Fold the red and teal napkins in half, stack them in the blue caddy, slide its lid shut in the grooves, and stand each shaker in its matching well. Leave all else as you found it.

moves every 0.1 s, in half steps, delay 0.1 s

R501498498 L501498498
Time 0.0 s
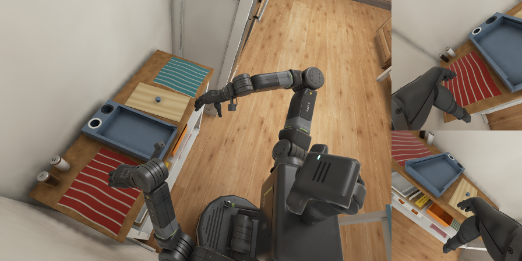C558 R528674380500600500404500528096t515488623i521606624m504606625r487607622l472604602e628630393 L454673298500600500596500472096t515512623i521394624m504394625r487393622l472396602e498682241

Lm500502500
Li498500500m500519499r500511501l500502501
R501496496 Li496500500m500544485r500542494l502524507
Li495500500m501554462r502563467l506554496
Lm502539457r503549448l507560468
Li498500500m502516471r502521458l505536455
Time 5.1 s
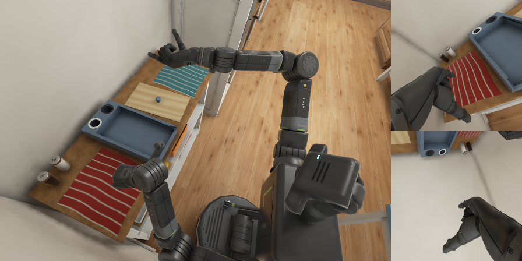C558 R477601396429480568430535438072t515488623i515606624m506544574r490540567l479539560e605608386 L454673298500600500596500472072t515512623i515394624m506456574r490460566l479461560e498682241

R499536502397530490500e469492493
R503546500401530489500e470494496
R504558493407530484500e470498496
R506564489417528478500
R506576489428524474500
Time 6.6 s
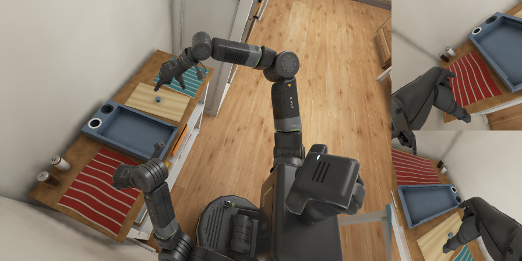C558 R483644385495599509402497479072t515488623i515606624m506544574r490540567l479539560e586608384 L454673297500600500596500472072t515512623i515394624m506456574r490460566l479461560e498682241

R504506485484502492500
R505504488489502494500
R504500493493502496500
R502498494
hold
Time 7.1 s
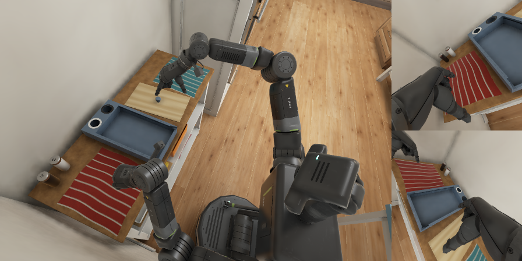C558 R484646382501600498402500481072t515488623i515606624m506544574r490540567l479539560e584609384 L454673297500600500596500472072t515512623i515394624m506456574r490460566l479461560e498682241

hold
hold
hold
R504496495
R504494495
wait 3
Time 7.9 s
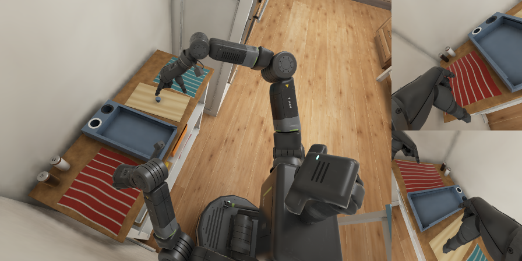C558 R485646382501600498402500481072t515488623i515606624m506544574r490540567l479539560e584609384 L454673297500600500596500472072t515512623i515394624m506456574r490460566l479461560e498682241

R500502497t500505501i500496501 L506498502500508500500t500495501i500504501e496496489
R497506497t500510502i500490502 L511500506500518500500t500490502i500510502e491494480
R496512499t500512501i500488501 L515500510502528501500t500488501i500512501e489492473
R493518499t500512500i500487500 L520502514502534501500t500487500i500513500e488494470
R493518499t500510500i500489500 L523502516500538500500t500490500i500511500e485488467
R493520499t500504500i500495500 L523504516500540500500t500496500i500505500e484484463
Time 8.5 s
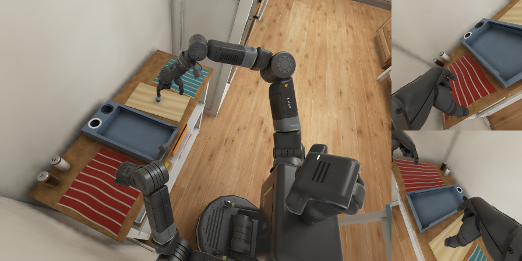C558 R483648382501600498402500481051t515501625i515591625m506544574r490540567l479539560e583609384 L456674300499600500590501456051t515498625i515409625m506456574r490460566l479461560e496681236

R493518499i500499500 L523502516500542500500t500499500e483478460
R502492494t500509500i500492500m500500499r500500498l500500499 L501500498501502498500t500491500i500508500m500500499r500500498l500500499
Rt501519499i501482499m500500497r500500497l500500497 L503502500t501482499i501517499m500500497r500500497l500500497
Rt501525497i502476497m500500497r500500497 Lt501476497i501523497m500500497r500500497
Rt501521496i501482496m500500497r500500497l501500497 Lt501481497i501517497m500500497r500500497l501500497
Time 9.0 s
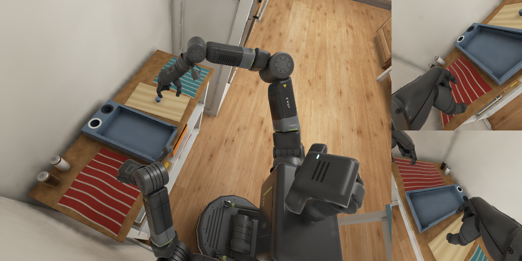C558 R483650382500600498402500481031t515514625i516577625m506544573r490540565l479539558e583609385 L458674301500600500586500449031t515485625i516423625m506456573r490460565l479461558e495680235

Rt501511497i501491498m500500497r500500497 Li501508498m500500497r500500497
Rt499484502i498517503m500500502r500500502l500499502 Lt499515502i499484502m500500502r500500502l500500502
Rt499476503i498524503m500499504r500501504 Lt499523503i498477503m500500502r500499504l500500504
Lm500500502
Rm500500502r500500502l500500502 Lm500500503r500500502
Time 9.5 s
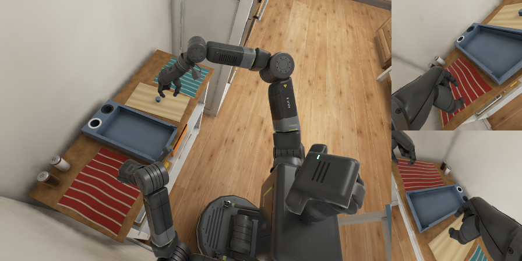C558 R483650382501600498402500481026t516519624i516576626m506543572r490540565l479539558e583610385 L458674301500600500586500449027t515482624i516423625m506456572r490460565l479461558e495680235

hold
hold
hold
B500496501
B500488505
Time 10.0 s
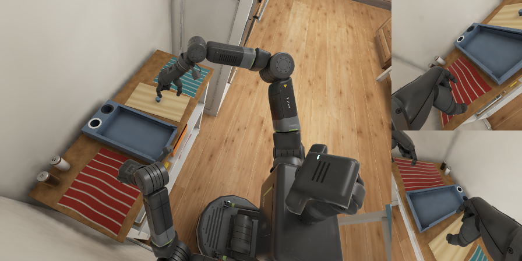C558 R483650382501600498402500481039t515509624i515584625m506543574r490540567l478539560e583610385 L458675301500600500586500449040t515491625i515416626m506456575r490460567l479461560e495680235

B500477510
B500465514
B500456517
B500448520
B500443522
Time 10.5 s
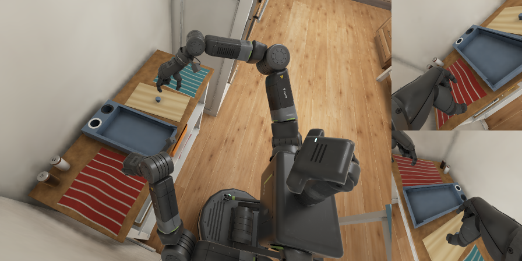C558 R482650392501600498403500477039t515509624i515584625m506543574r490540567l478539560e582610397 L461674310500600500588500453040t515491625i515416626m506456575r490460567l479461560e500680244

R501498498 B500441523
B501441524
B501441524
B501445522
B500451519
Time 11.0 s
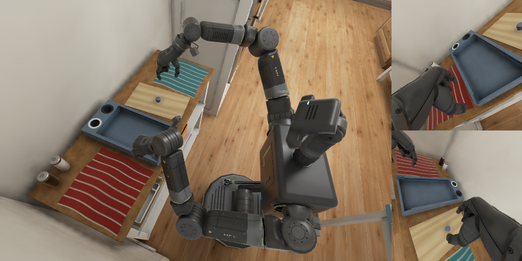C558 R479650411501600498405500468039t515509624i515584625m506543574r490540567l478539560e578610424 L465675328500600500592500460040t515491625i515416626m506456575r490460567l479461560e509680265

B500459516
B500469512
B500479508
hold
hold
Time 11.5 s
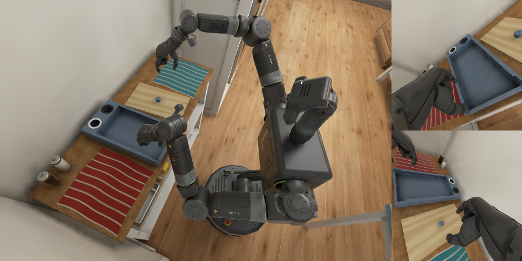C558 R477650422501600498407500464039t515509624i515584625m506543574r490540567l478539560e575609442 L467675339500600500594500465040t515491625i515416626m506456575r490460567l479461560e515681278

hold
hold
hold
hold
hold
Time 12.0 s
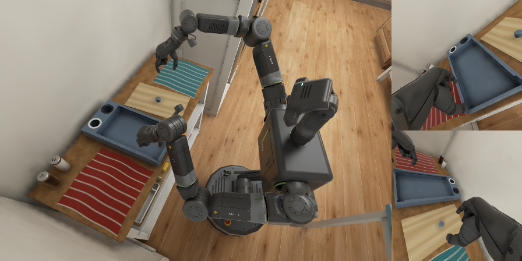C558 R477650422501600498407500464039t515509624i515584625m506543574r490540567l478539560e575610442 L467675338500600500594500465040t515491625i515416626m506456575r490460567l479461560e515680279

hold
hold
R503496497 L503498497e496490489
Le488470467
L501496498e483452448
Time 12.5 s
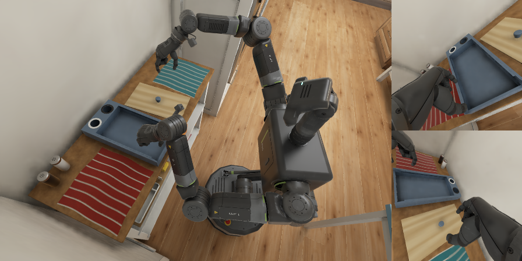C558 R477650422501600498407500464039t515509624i515584625m506543574r490540567l478539560e575610442 L467675338500600500594500465040t515491625i515416626m506456575r490460567l479461560e515680278

Le484440440
Le487432443
Le492430447
Le495426452
Le499424460
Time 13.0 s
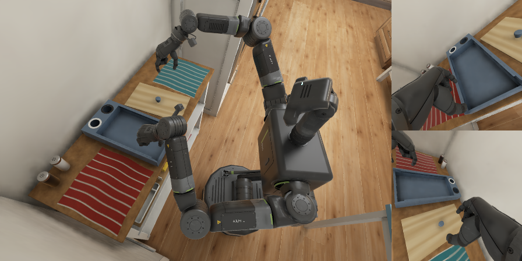C558 R477650422501600498407500464039t515509624i515584625m506543574r490540567l478539560e575610442 L467675338500600499594500465040t515491625i515416626m506456575r490460567l479461560e511665265

Le504420464
Le508418468
Le511420478
Le514418486
Le519414490
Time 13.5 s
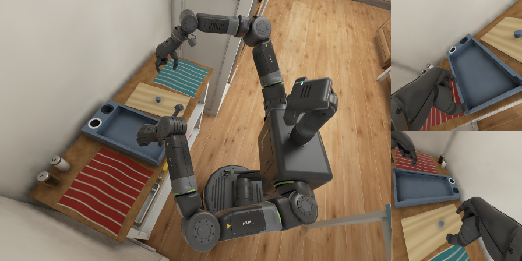C558 R477650422501600498407500464039t515509624i515584625m506543574r490540567l478539560e575610442 L467675338500600500594500465040t515491625i515416626m506456575r490460567l479461560e512646256

Le522414495
Le525420505
Le528420510
Le530422517
L503498500e533424522
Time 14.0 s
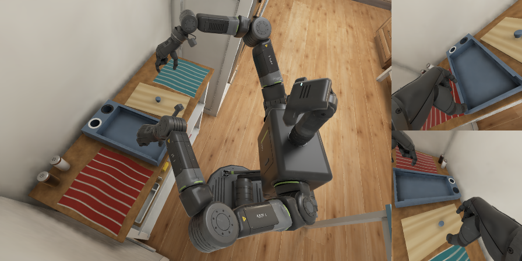C558 R477650422501600498407500464039t515509624i515584625m506543574r490540567l478539560e575610442 L466675338500600500594500465040t515491625i515416626m506456575r490460567l479461560e518625255

Le536428529
Le538432536
Le541434539
L501496496e535448539
Le521470525
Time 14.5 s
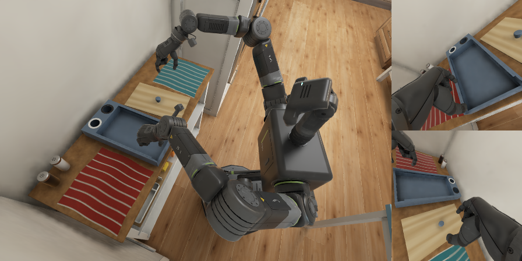C558 R477650422501600498407500464039t515509624i515584625m506543574r490540567l478539560e575610442 L467675339500600500594500465040t515491625i515416626m506456575r490460567l479461560e527607262

hold
hold
hold
hold
R500502497 L507498501500508500500e490512490
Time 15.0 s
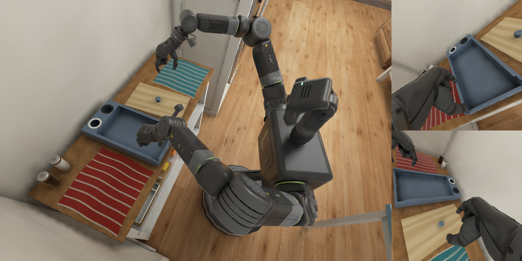C558 R477650422501600498407500464039t515509624i515584625m506543574r490540567l478539560e575610442 L466675338500600500594500465040t515491625i515416626m506456575r490460567l479461560e530603265

R499506494 L512500505500518500500e482526475
R496512492 L513502506500528500500
R495516491500498500500 L516502508500534500500
R494516492 L518502510502538501500
R494516492 L520502511502540501500
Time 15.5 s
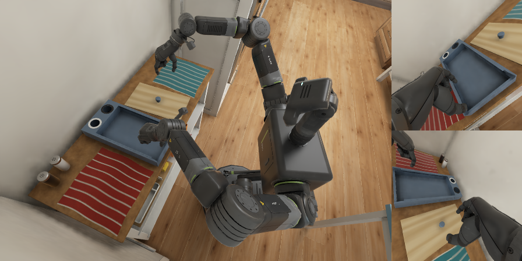C558 R476653421501600498407500463039t515509624i515584625m506543574r490540567l478539560e574610442 L469675340500600500585500447040t515491625i515416626m506456575r490460567l479461560e527608260

R495516491500498500500 L520502511500542500500
R495518491 L520502511500540500500
R495518491 L520504511500540500500
R495518491 L520502511500540500500e483534489
R495518491500498500500 L520502511500540500500e482536493
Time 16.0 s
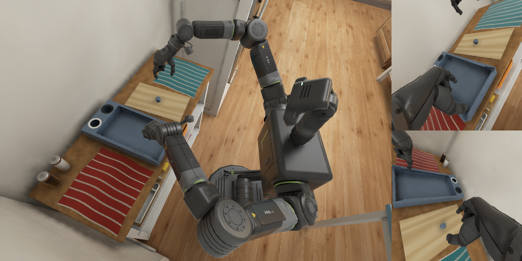C558 R474658419501600498407500462039t515509624i515584625m506543574r490540567l478539560e572612442 L474676344499600500561500421040t515491625i515416626m506456575r490460567l479461560e523616254

R493516489 L520502511500540500500e484536494
R492518491 L520504511501540498500e481542498
R493518489499498502500 L520502511501542498500e482540503
R495518491 L518502510500540500500e484536507
R495516491 L520502511502540501500e484534510
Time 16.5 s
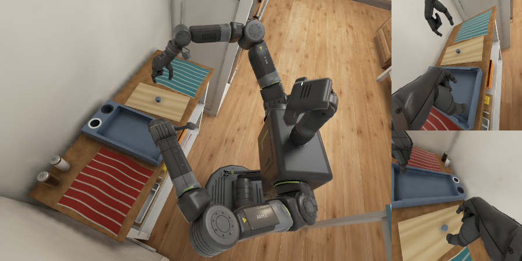C558 R472663417501600497408500461039t515509624i515584625m506543574r490540567l478539560e570613442 L478677347500600500530500405040t515491625i515416626m506456575r490460567l479461560e519625253

R494516492500498500500 L521502512502540501500e486532514
R494516492 L521502509500542500500
R494518492 L521504509500540500500
R495518491500498500500 L520504511500540500500
R495518491 L518502512500540500500
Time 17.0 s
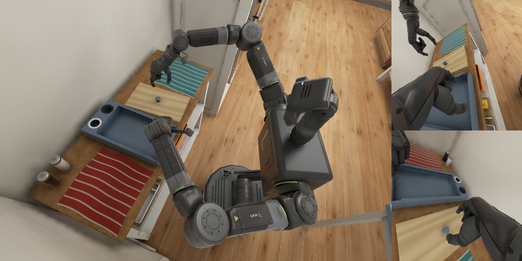C558 R470668416501600497408500460039t515509624i515584625m506543574r490540567l478539560e567615442 L483679350499600500496500400040t515491625i515416626m506456575r490460567l479461560e515633257

R495518491 L520502511500540500500
R494516492 L520504511500540500500
R495518491500498500500 L520504511500540500500e495516535
R493518489 L520502511500540500500e494512542
R493518489 L520502511500540500500e497510542
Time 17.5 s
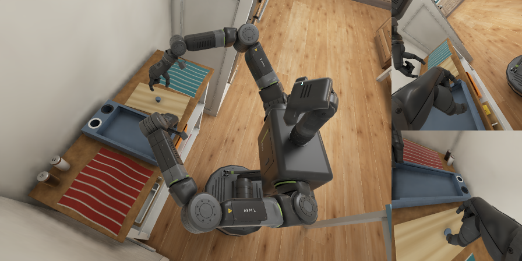C558 R468673414501600497409500459039t515509624i515584625m506543574r490540567l478539560e565617441 L487680354500600500461500408040t515491625i515416626m506456575r490460567l479461560e513639264

R495516491500498500500 L520502511500540500500
R495516491 L520502511500540500500
R494516492 L521502509500540500500
R493518489500498500500 L521502509500540500500
R495516491 L518502510500538500500
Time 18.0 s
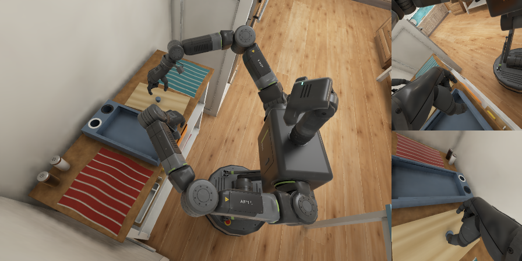C558 R466678412502600497409500458039t515509624i515584625m506543574r490540567l478539560e562619440 L491681357500600501432500427040t515491625i515416626m506456575r490460567l479461560e512641275

R495514491 L518502510499536502500
R497512495 L515502507499528502500
R497508495 L512500505500520500500
L507500501500510500500
R501498496 L504498498
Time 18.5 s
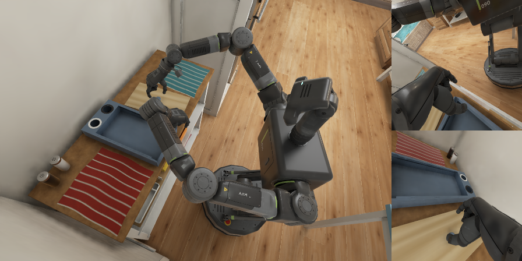C558 R464682411502600496410500457039t515509624i515584625m506543574r490540567l478539560e560620440 L495682359500600500416500446040t515491625i515416626m506456575r490460567l479461560e513643284

hold
hold
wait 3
L504496495
hold
hold
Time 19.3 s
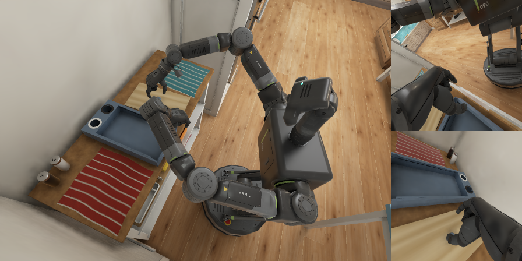C558 R464682411502600496410500457039t515509624i515584625m506543574r490540567l478539560e559621440 L495682359499600500416500446040t515491625i515416626m506456575r490460567l479461560e513643285

hold
hold
B503499507
B509496518
B516493532
R496502499498498499500 B523491545
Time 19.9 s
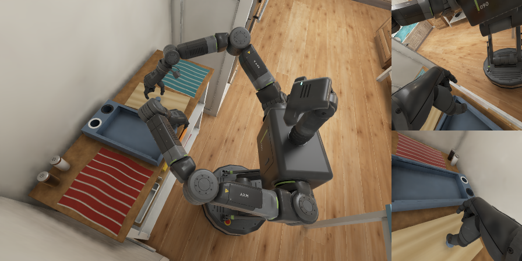C558 R460681407501600497411500454039t515509624i515584625m506543574r490540567l478539560e556621439 L492681356499600500418499443040t515491625i515416626m506456575r490460567l479461560e512643283

B529490556
B534488566
B537487572
B539486576
B540486579
